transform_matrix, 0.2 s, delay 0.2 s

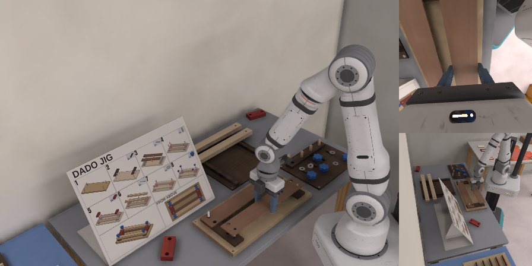R 299 -195 915, 0 0 -100, -53 85 0, 56. Base. Camera 665 849 1922, -12 -83 -55, -98 17 -4
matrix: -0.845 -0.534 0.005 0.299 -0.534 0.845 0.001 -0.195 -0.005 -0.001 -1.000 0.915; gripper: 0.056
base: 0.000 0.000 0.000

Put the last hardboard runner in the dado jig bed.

matrix: -0.845 -0.534 -0.002 0.300 -0.534 0.845 -0.005 -0.196 0.005 -0.003 -1.000 0.913; gripper: 0.046
